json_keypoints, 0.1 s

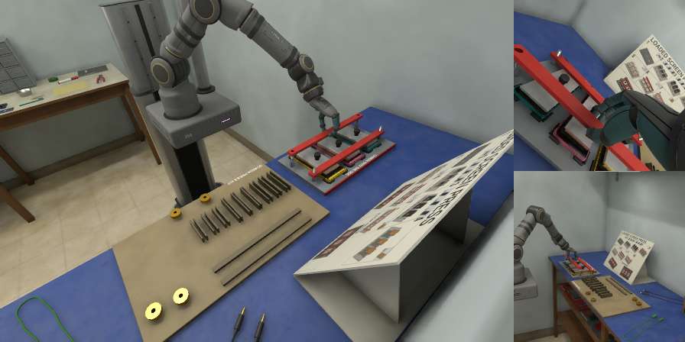R 502 314 853, 4 3 -100, 100 1 4, 17, tips 13 25 104, 20 55 106, 6 55 105. Base. Camera 941 -258 1288, -65 41 -64, 59 80 -9
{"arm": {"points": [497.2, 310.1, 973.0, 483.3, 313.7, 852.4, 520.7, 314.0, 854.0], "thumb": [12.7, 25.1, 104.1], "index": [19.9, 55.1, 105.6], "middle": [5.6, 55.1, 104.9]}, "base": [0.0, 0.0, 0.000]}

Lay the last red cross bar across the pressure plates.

{"arm": {"points": [497.2, 309.7, 968.4, 490.8, 313.3, 848.1, 513.2, 313.5, 849.0], "thumb": [13.7, 37.1, 100.4], "index": [19.1, 49.2, 104.2], "middle": [5.3, 49.2, 102.6]}, "base": [0.0, -0.2, 0.000]}
